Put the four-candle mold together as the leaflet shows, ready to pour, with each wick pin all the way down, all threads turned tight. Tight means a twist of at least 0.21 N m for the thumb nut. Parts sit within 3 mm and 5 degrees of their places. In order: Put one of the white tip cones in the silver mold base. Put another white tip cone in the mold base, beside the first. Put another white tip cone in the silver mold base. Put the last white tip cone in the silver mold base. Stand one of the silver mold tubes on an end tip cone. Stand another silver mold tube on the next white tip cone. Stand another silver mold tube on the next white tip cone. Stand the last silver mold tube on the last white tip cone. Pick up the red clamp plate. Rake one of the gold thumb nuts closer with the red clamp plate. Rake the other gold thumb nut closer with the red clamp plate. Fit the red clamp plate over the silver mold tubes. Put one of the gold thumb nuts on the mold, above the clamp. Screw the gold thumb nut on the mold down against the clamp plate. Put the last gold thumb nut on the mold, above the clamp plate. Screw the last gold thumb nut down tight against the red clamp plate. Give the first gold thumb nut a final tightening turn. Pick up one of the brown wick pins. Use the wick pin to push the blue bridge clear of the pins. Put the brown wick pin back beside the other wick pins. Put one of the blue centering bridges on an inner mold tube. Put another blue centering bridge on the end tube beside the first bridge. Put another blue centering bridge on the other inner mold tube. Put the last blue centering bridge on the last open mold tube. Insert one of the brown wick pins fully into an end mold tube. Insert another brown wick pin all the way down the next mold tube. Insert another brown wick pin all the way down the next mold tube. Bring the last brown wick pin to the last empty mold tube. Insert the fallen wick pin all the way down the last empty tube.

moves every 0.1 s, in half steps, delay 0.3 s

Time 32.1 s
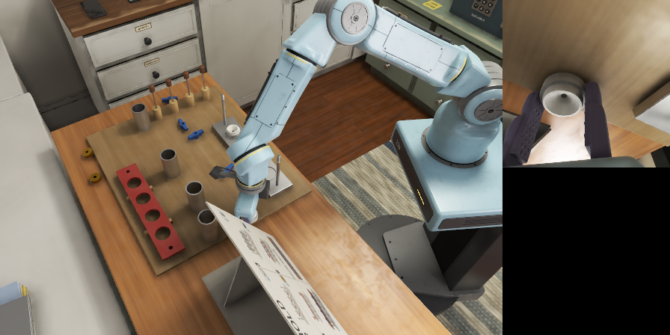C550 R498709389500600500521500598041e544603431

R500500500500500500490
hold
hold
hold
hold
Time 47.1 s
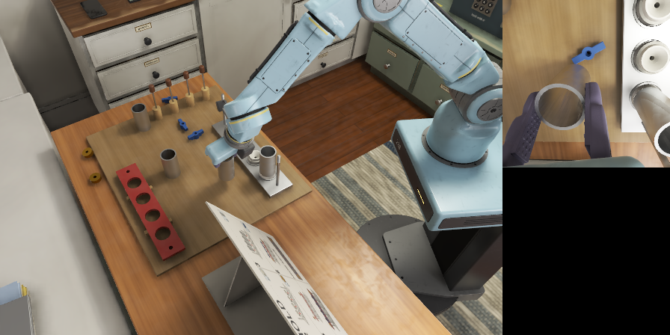C550 R487687416477594526577501564040e557586427

R540502538498508499500
R520516517
R504516505
R500504500
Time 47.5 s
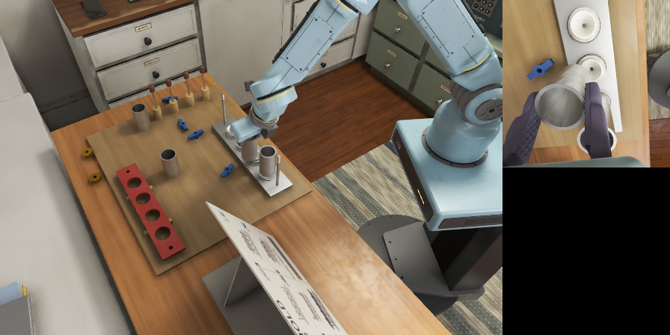C550 R502684429480594529583501555040e566576432

hold
hold
R500506500503500499500
R500510500
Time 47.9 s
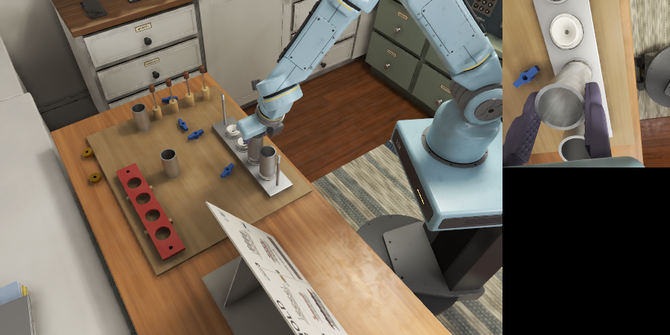C550 R504686432481594528584500554040e566576433

R499512497
R500512500
R500512500
R502510501500500500510
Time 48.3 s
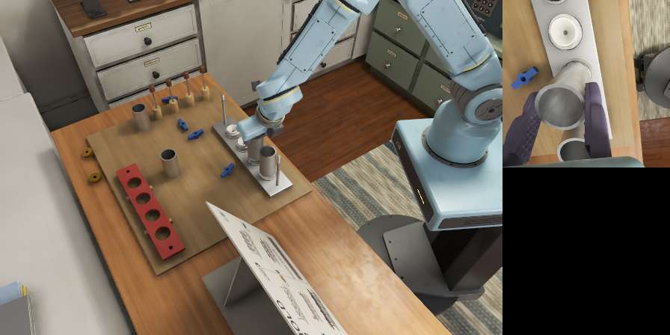C550 R504687432482594529584500554040e565577432

R502506501500500500508
hold
hold
hold
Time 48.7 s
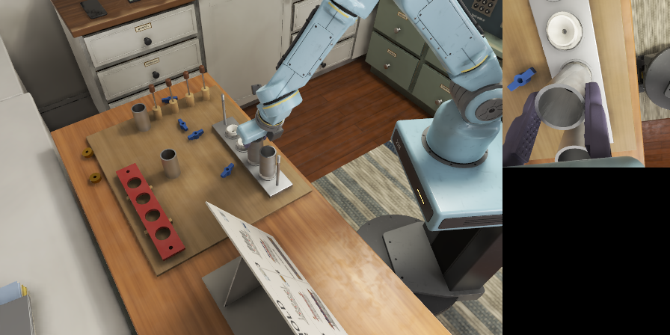C550 R504690432482594529584500554040e564578432

hold
R500496500
R502490501
R502472501
R502450501
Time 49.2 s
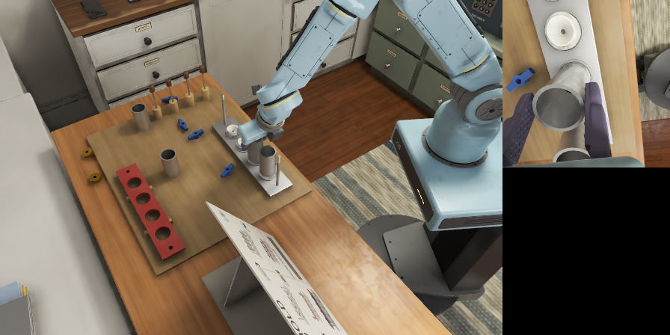C550 R504690432482594529584500554049e564578432

R494424501
R483414496500498500504
R452444493501494498500
R419482489501490498500
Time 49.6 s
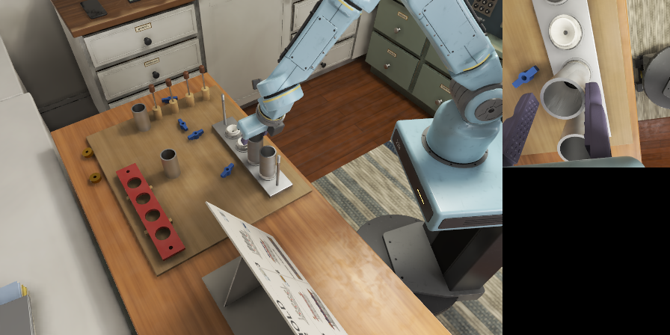C550 R504684432481594529584500554049e567575433

R400514489500488500500
R400526486500486500500
R400530486500486500500
R400532486499486502500
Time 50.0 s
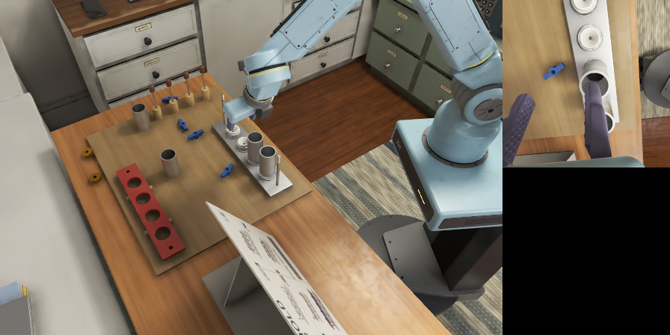C550 R497671431481594529582499557053e568575435

R397534486499486502500
R400532486499486502500
R407532486502488501500
R415528488502490501500
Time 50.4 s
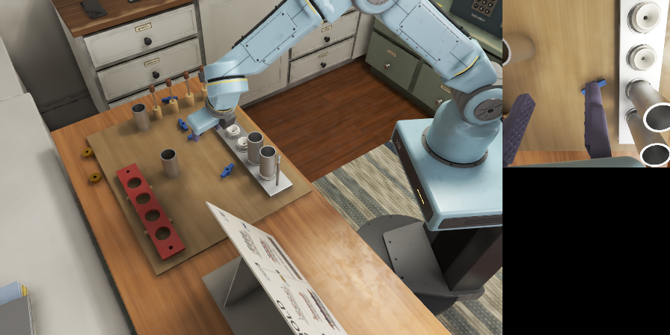C550 R472678427478594526575499566053e553590434

R437528491501492503500
R464530496499494502500
R487522499
R494512498
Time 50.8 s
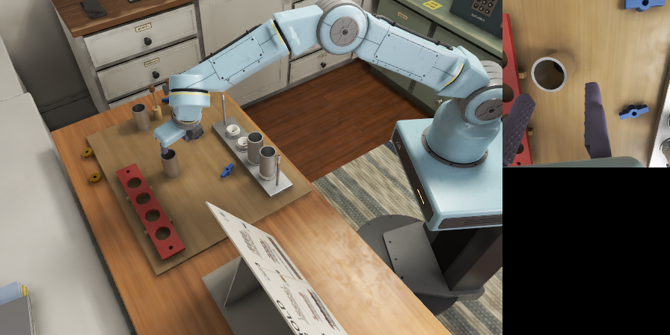C550 R452684424476594524569499572053e540610431

R498502499
hold
hold
R500506500
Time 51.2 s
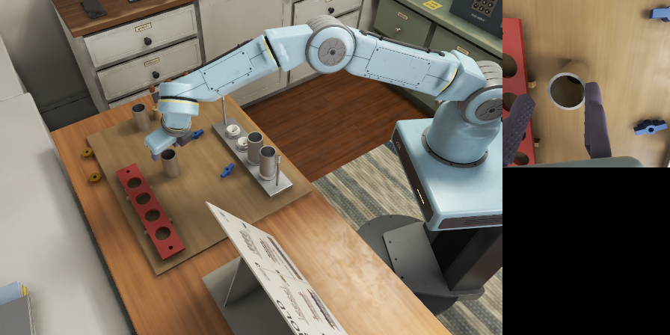C550 R448689424475594523568500574053e537618430

R502514501
R503524502502500501500
R502528501
R501528498
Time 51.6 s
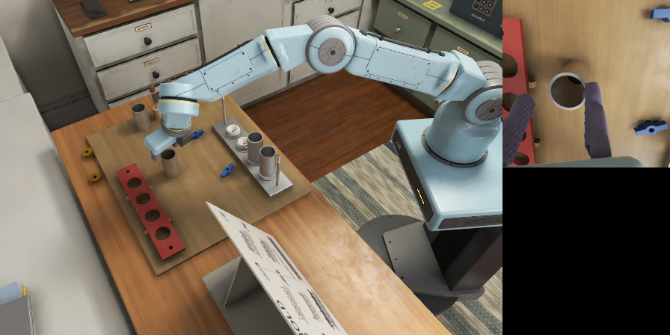C550 R448689424475594523568500574053e537618430

R497524498
R498514499
R498506499
R500500500
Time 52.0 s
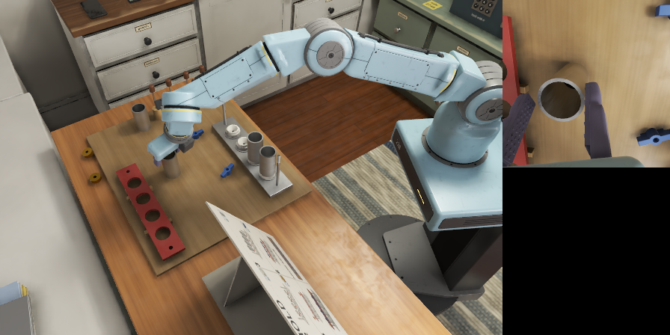C550 R448694424474594524568500574053e537620430

R500500500500500500480
hold
hold
hold
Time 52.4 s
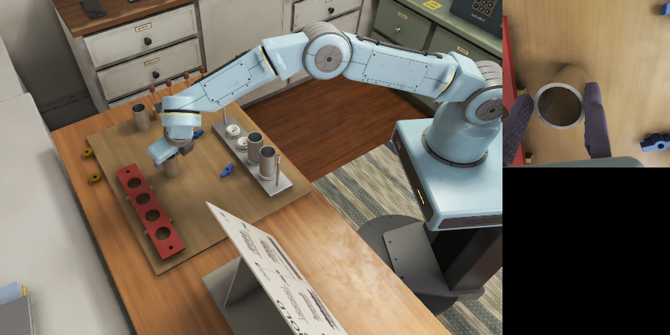C550 R448697424474594524568500574053e536621430

hold
hold
hold
hold
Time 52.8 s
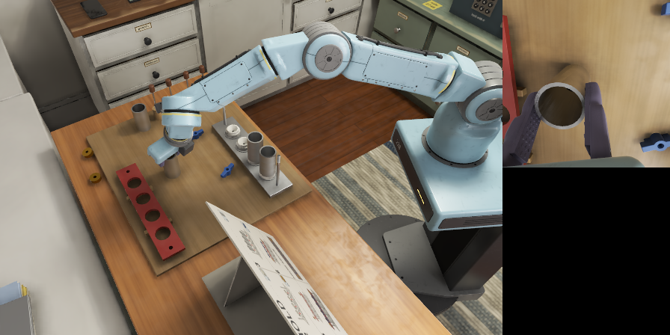C550 R448696424474594524568500574041e536621430

R500486500
R506474502500498500500
R527470513500490500500
R552474526500482500500
R570476535498478499500
